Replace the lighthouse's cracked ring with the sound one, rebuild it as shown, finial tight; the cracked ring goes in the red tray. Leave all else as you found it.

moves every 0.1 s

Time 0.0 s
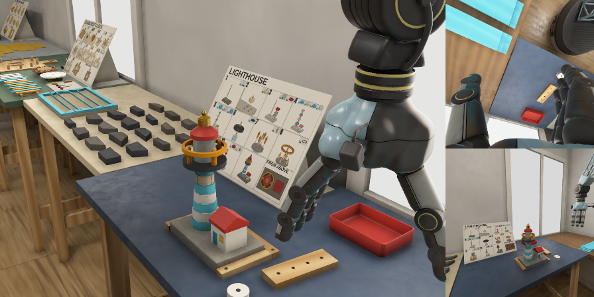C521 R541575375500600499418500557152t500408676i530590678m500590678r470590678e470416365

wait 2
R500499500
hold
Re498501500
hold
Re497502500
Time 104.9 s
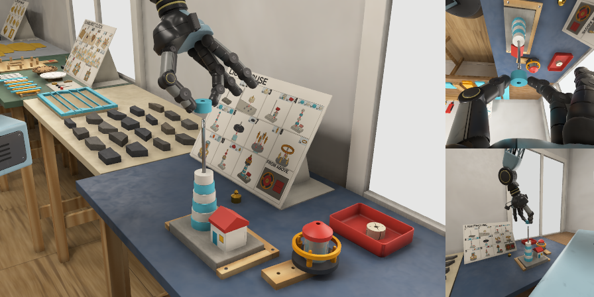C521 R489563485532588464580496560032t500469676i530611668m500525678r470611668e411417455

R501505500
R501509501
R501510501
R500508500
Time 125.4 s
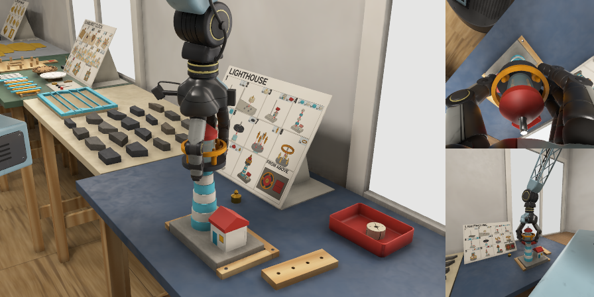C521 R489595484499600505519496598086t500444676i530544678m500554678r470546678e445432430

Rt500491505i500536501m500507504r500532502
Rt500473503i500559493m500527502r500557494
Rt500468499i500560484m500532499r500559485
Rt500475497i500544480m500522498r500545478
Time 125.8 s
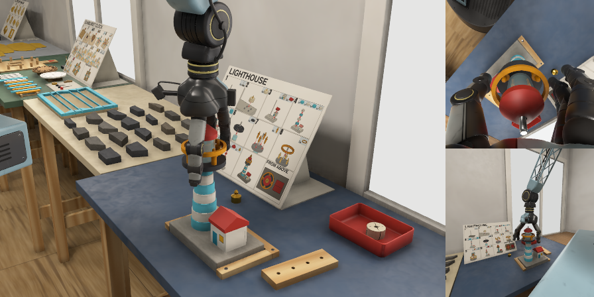C521 R489595484499600505519496598132t500423680i530599673m500577681r470599674e445432430

Rm500513497r500518489
Rt500493498i500512490r500513490
Rt500494498
R500499500t500497499i500503497
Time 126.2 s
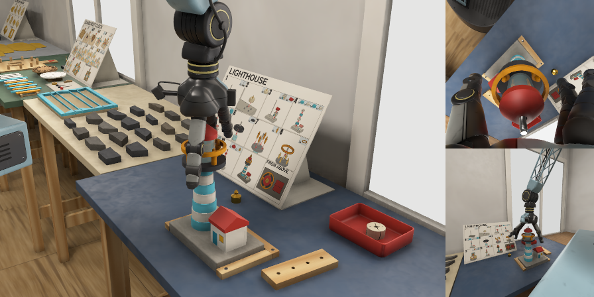C521 R489595484499600505519496598152t500408677i530623658m500590678r470623659e445432430

R500492500r500502498
R500483500
R499471500
R500463500e472485491
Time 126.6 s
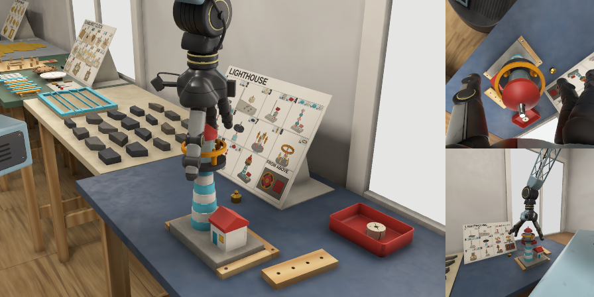C521 R489588484499600505519496598152t500407676i530625657m500590678r470624657e439429429

R500458500e469484492
R501458500e469485495
R503462501e473487498
R507469503500498501500t500502500m500498500e483493498
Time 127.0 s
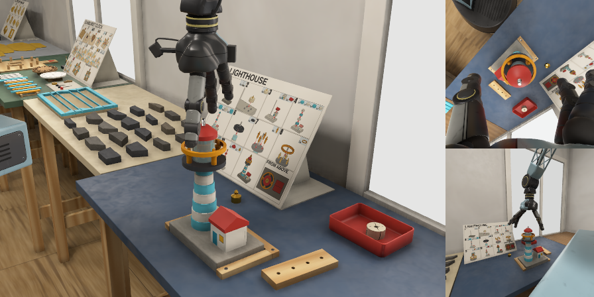C521 R489572484500600504519496598152t500407676i530625657m500590678r470625657e427423427

R518486506500493501500t500505500m500495500e507504496
R528504510499489500500t500508500m500492500e531515495
R536520515499486500500t500510499m500491499
R537528519499485500500t500510499m500490499
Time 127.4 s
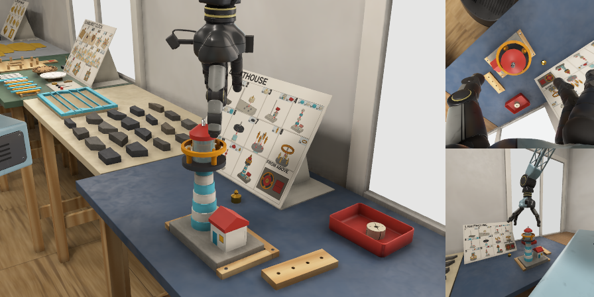C521 R499571487498600503506497600142t500416677i530625657m500581678r470625657e436427425

R531534526499484499500t500509499m500490500
R523539531499483499500t500507499m500490500
R513542536500483498500t500506500m500490500
R505543536500483498500t500507500m500489500e539532521
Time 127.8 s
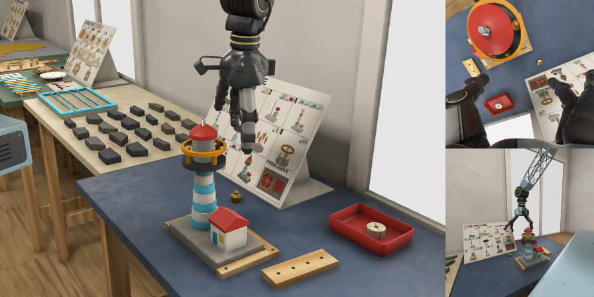C521 R510586499497600502483498598119t500426676i530625657m500568678r470625657e457441430

R499544535500483498500t500508500m500489500
R496546534500483498500t500508500m500489500
R496547532500483498500t500508500m500489500
R495548529500483498500t500508500m500489500
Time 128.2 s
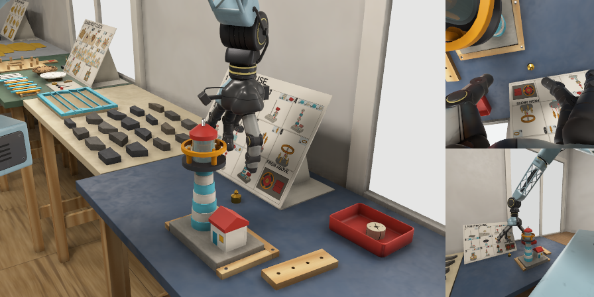C521 R509604513498600501460499592097t500434676i530625657m500555678r470625657e470454440

R496547526500483498500t500509500m500488500e525533526
R497543523500485498500t500509500m500488500e522532523
R498533516500489499500t500510500m500488500e516524518
R498522510500493499500t500509500m500489500e509515513
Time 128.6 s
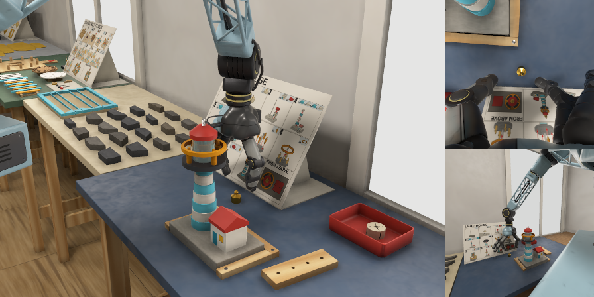C521 R508622522499600500442500581073t500444676i530625657m500540678r470625657e480467450

R499510505500496499500t500509500m500495500e504506507
Rt500510500m500495500
Rt500511500
Rt500512500
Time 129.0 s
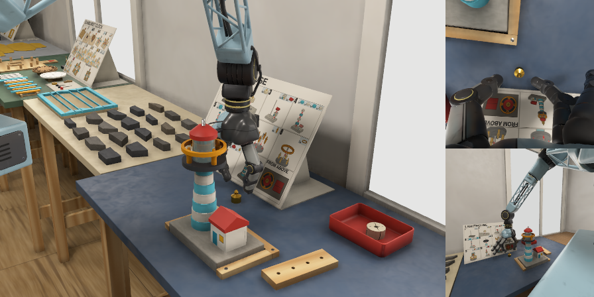C521 R508624523500600499439500579055t500455676i530625657m500533678r470625657e481469452

Rt500508500m500499500
Rt500507498i500497503m500488497r500497502
Rt500515496i500495505m500474492r500493506
R500503500t500503500i500501500m500502501r500501499
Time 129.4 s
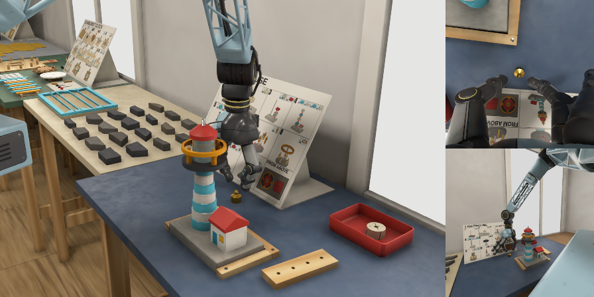C521 R508624523500600500439500579031t500466675i530623659m500520675r470621659e481469452

R500509500t500500501
R500515500
R500520500i500502498
R499520500
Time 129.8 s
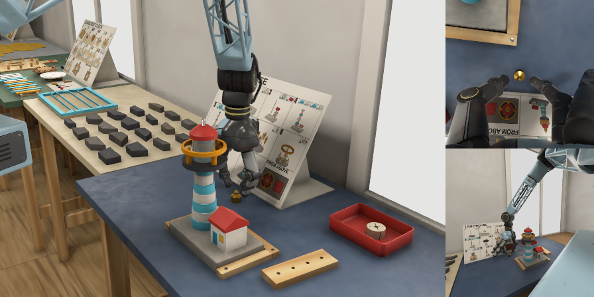C521 R508630523500600500439500579041t500467675i530623659m500531678r470624657e482472454

R499517500
R500510500
hold
Ri500503497
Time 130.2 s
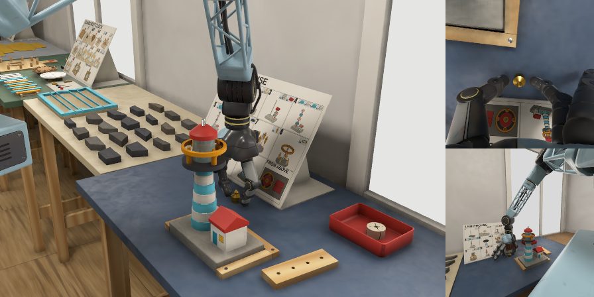C521 R508635523500600500439500579041t500467675i530623659m500531678r470624657e484475455

Rt500501500i500502498m500498500
Rt500504500m500495500
Rm500495500
Rt500504501m500495500
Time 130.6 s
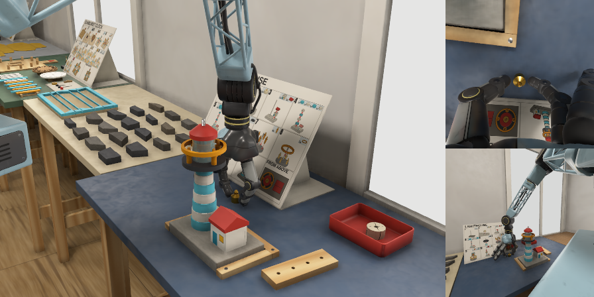C521 R508635523500600500439500579034t500470675i530622660m500527678r470624657e484475456

Rt500504501m500495500
Rt500504500m500495500
Rt500506500m500495500
Rt500506500m500495500
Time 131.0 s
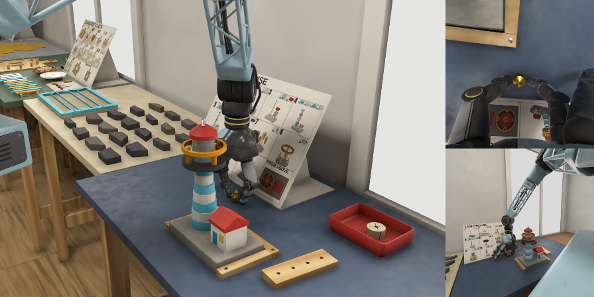C521 R508634523500600500439500579024t500474676i530622660m500522678r470624657e484475456

Rt500505500m500494500
Rt500503499m500495498r500499501
Rt500506497i500499500m500490495r500496504
Rt500509496i500495504m500484493r500493506
Ri500493506m500485494r500492506
